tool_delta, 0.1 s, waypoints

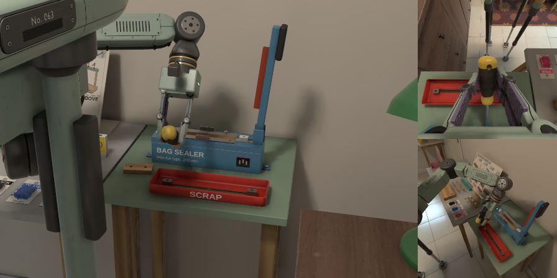R -68 496 1109, -11 82 -56, -98 0 19, 32. Base. Camera 642, 1 41 91, 100 -3 0

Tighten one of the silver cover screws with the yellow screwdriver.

R481500447500474501469 B500500500
